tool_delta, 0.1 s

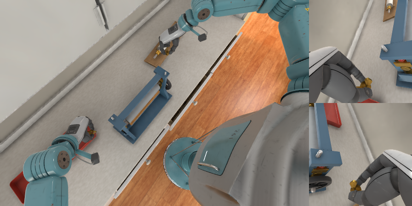R 64 541 458, 0 100 0, -100 0 -9, 5, tips 15 32 125, 16 59 126, 7 44 65. L -234 551 92, 0 100 0, 14 0 -99, 5, tips 16 -33 124, 16 -60 125, 6 -45 63. Base. Camera 801, 1 93 35, 100 -1 0

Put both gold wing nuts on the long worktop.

R493499550500500504495t500508497i501492498m500500499 L497502550500500496495t502490497i502511497m500500500 B500500500
